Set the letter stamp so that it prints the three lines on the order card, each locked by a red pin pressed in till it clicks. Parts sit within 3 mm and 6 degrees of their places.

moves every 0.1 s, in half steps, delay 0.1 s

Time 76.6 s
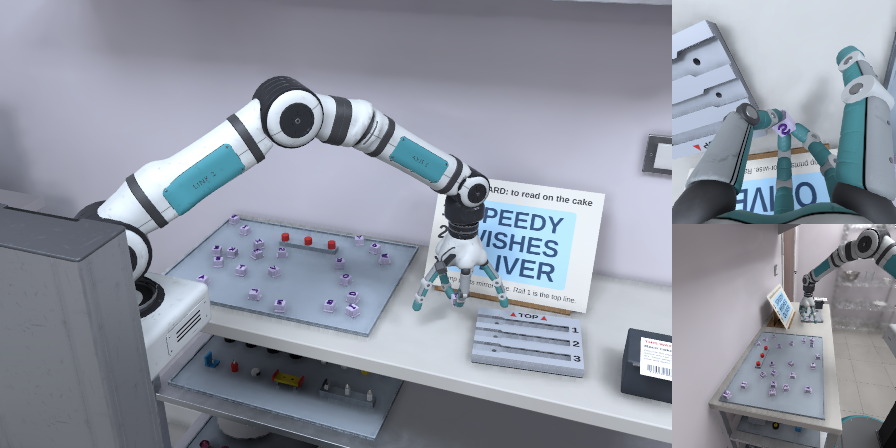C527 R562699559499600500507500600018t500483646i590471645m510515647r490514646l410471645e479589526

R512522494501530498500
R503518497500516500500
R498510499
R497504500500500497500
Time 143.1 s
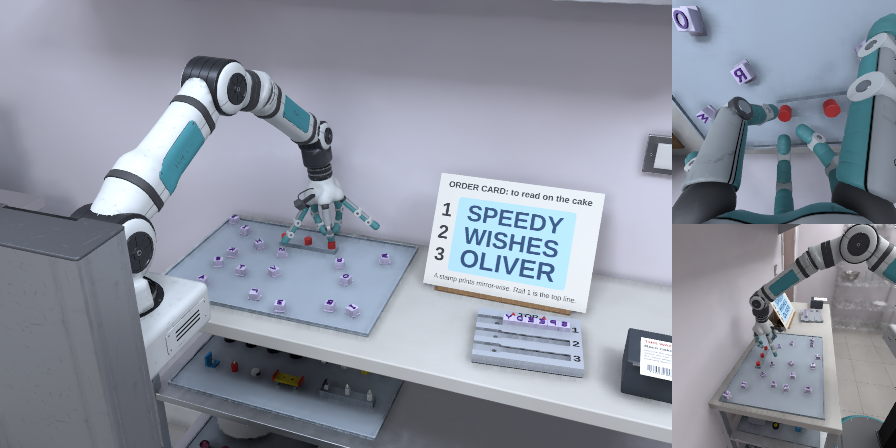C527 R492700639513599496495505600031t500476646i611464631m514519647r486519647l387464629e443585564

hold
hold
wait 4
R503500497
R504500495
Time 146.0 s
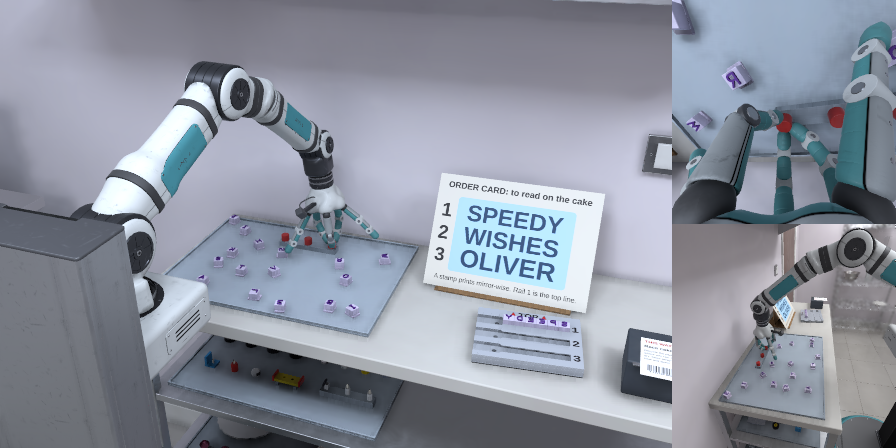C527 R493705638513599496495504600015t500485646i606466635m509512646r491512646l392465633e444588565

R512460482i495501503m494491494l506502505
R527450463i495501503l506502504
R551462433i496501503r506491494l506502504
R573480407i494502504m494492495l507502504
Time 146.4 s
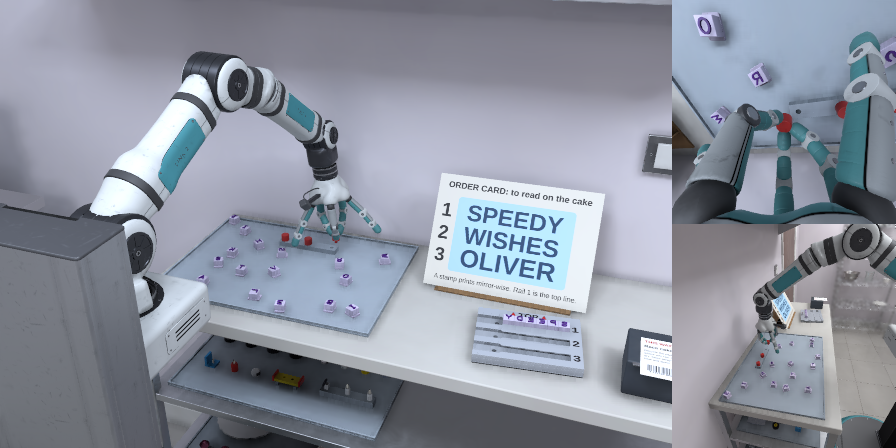C527 R499696631513599496495504600015t500485646i600467640m509512646r491512646l400468640e445580559

R584492390t500510495i495502503l507502504
R587496380i499501500r506492495l507502504
R588498378i499501500l506502503
R588500381i497501501
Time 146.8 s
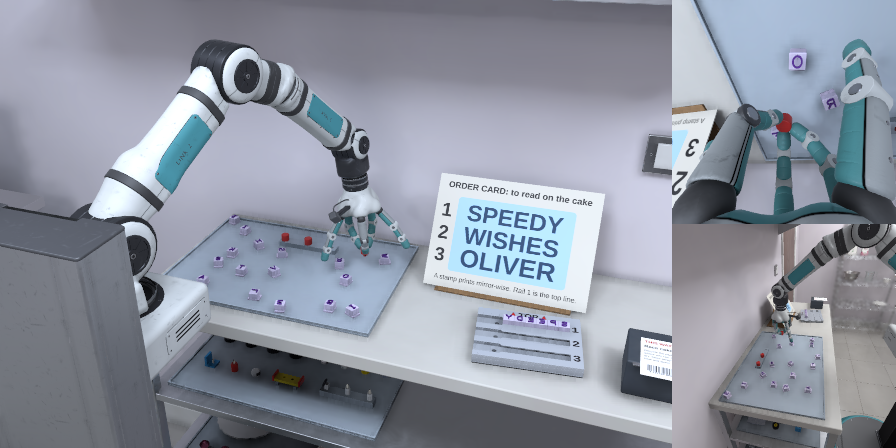C527 R515695609513599497495504600015t500484646i596469642m509512646r491512646l407470644e451575550

R589498390i495501502m495493495r506493495l503501501
R593498395t500510495i495501502
R595498399i496501502m495493496
R595500402
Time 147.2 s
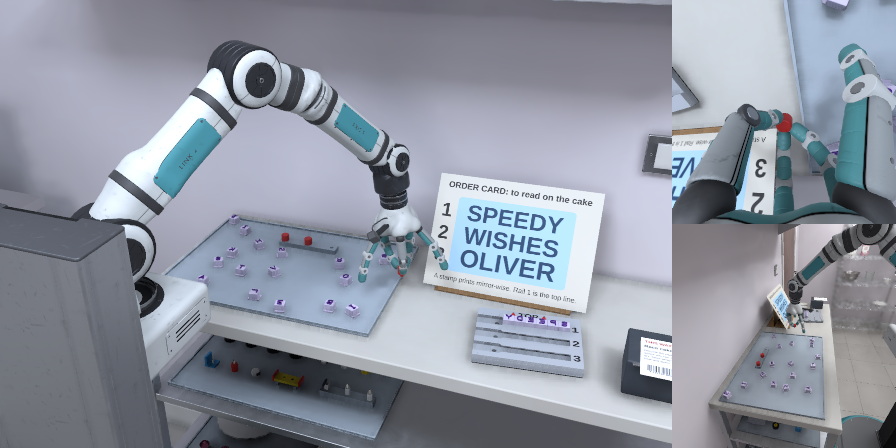C527 R535695586513599497495504600015t500484646i591470644m509512646r491512646l411471645e460574539

R597498406
R599496410
R595498420t500509495r505493496
R591498432t500508495
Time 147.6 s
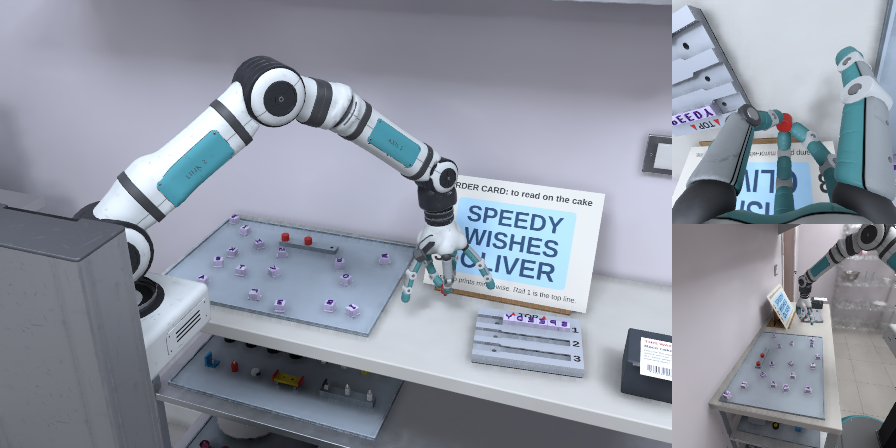C527 R557695566512599496495504600015t500485646i589471645m509513646r491513646l411471645e470579530

R581498447m495493496
R570500461t500508496
R554502474t500509495r505493495
R539508483t500510495m494492495r506492495
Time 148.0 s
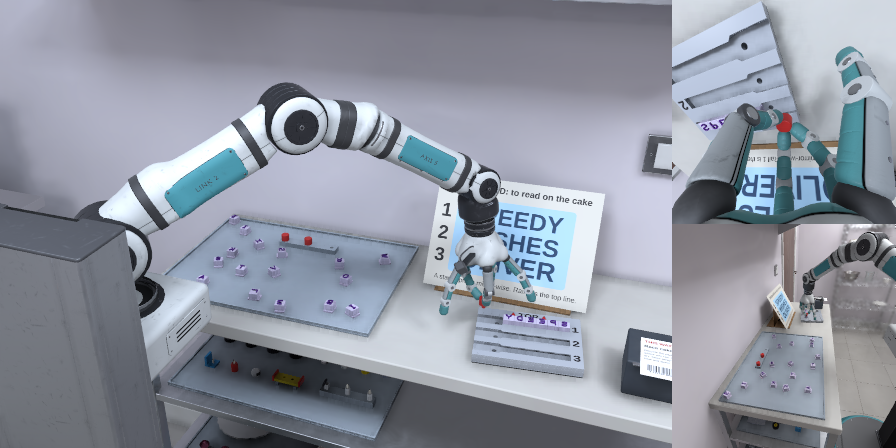C527 R574696556512599496495504600015t500484646i589471645m509512646r491512646l411471645e479589525

R523516490
R512522494
R504518498
R500512500
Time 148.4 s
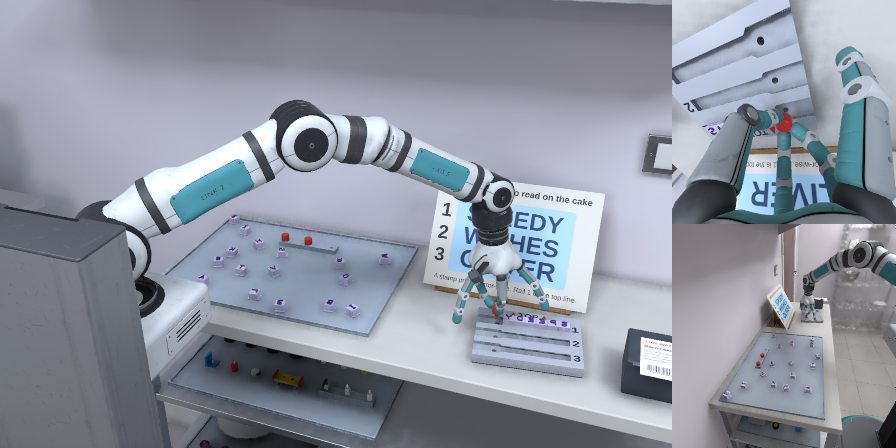C527 R579700554513599496495504600015t500484646i589471645m509512646r491512646l411471645e483596524

R497508500
R497506500
R496504499
R497502497
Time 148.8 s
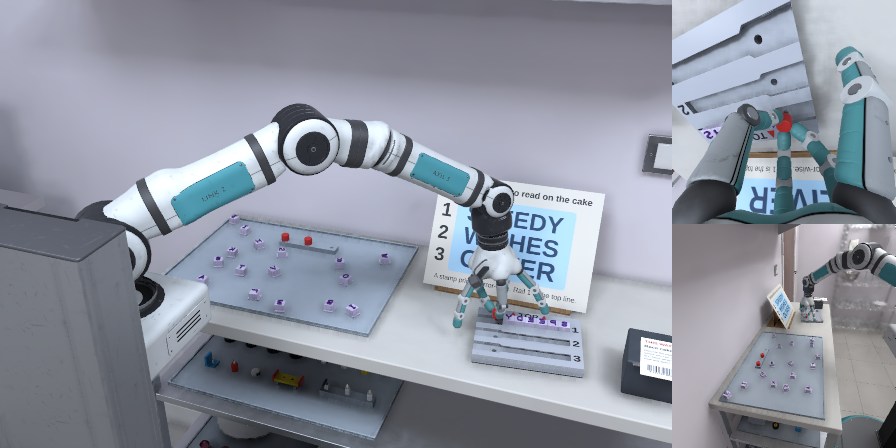C527 R579702554513599496495504600015t500484646i589471645m509512646r491512646l411471645e484597525

hold
R498500499
hold
hold
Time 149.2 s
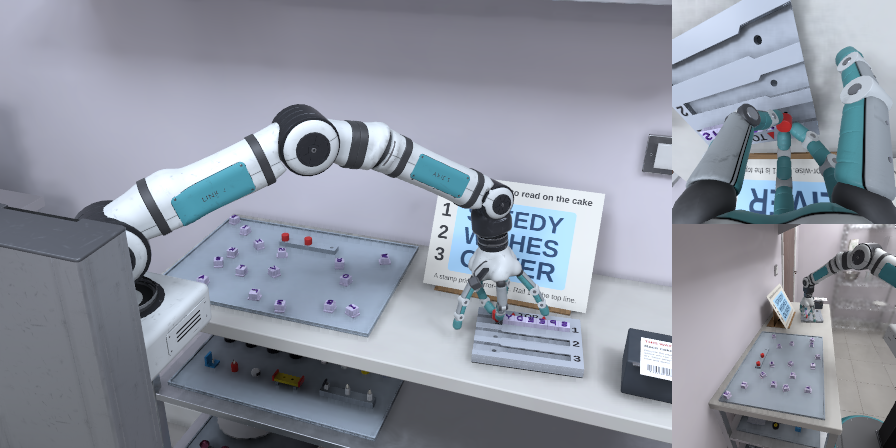C527 R579703554513599496495504600015t500484646i589471645m509512646r491512646l411471645e484598525

Rt500509495m495493495r505493495
hold
hold
hold
Rt500511494m494492495r506492495
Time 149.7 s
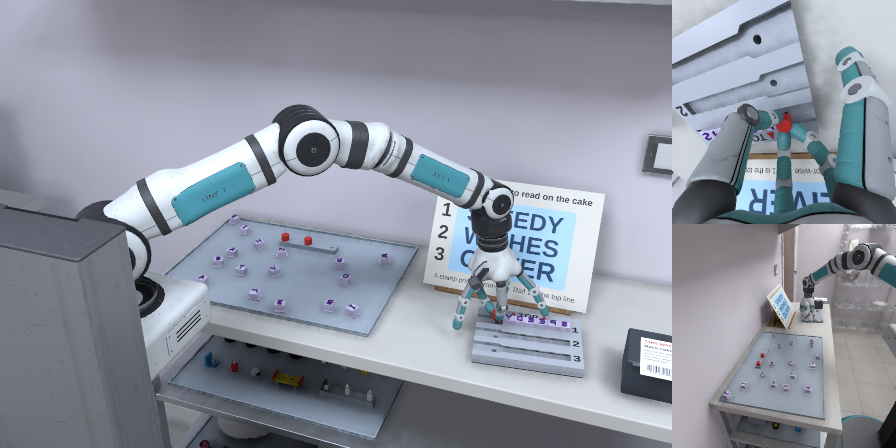C527 R579703554513599496495504600015t500484646i589471645m509512646r491512646l411471645e484598525

R494496501t500512493m493491494r507491494
hold
hold
hold
R500498497502498501500
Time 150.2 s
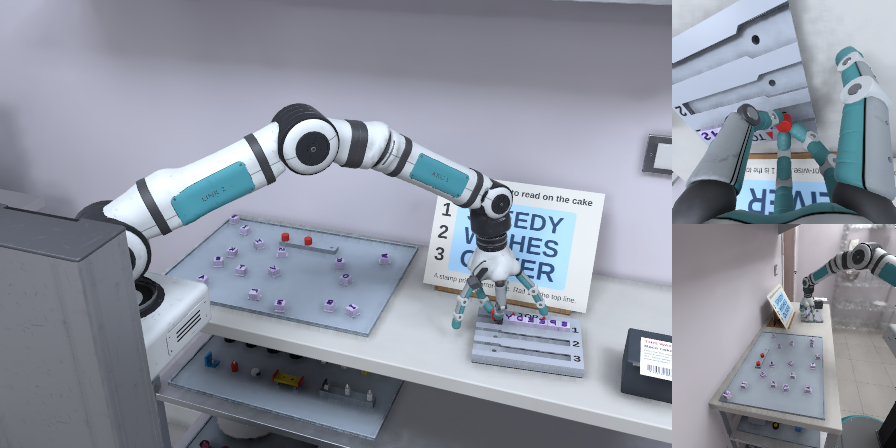C527 R579703554513599496495504600015t500485646i589471645m509512646r491512646l411471645e484597525

R498500496503498503500
R498502496
R498504499
R499502502
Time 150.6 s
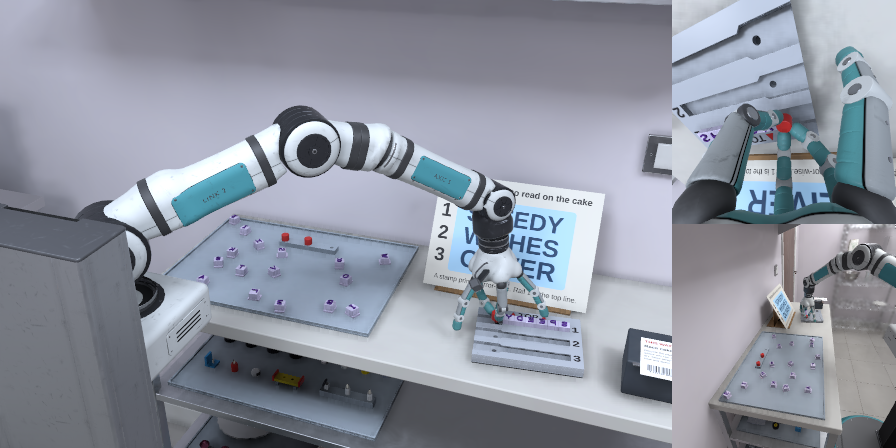C527 R579703554512599498494503600015t500485646i589471645m509512646r491512646l411471645e484598524

R499502502
R499502502
R497504500
R496506499t500512493m493490494r508490494
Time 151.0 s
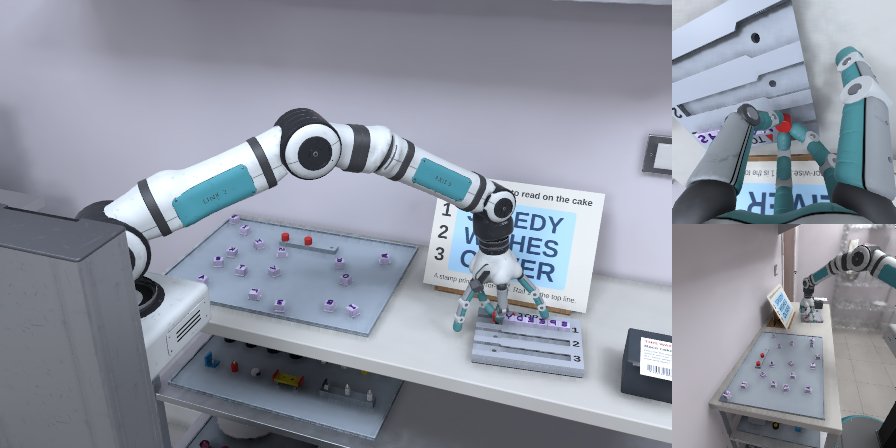C527 R579704554512599498494503600014t500485646i589471645m509512646r491512646l411471645e485599524

R494508498t500513493
Rr508490493
R496506499
hold
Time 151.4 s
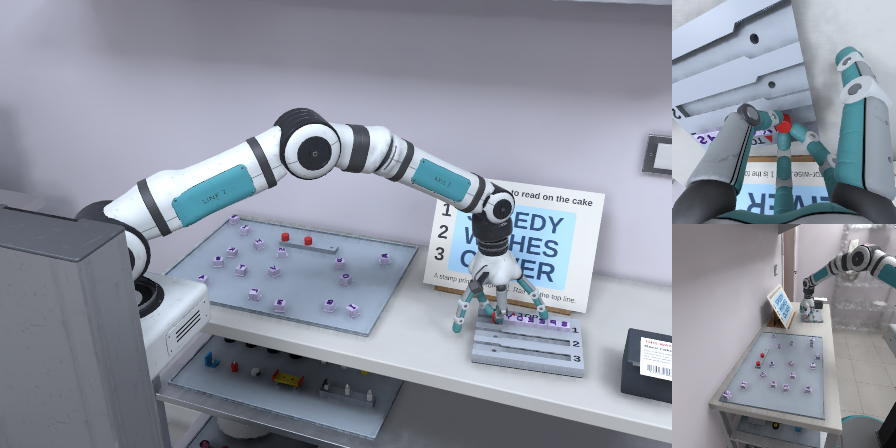C527 R579705554512599498494503600014t500485646i589471645m509512646r491512646l411471645e485599524

hold
Rt500512493r507491494
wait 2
R497502497
R497498497t500509496m495493496r506493496
Rt500503499m498497499r502498499
Rt500499500m500500499r500500499
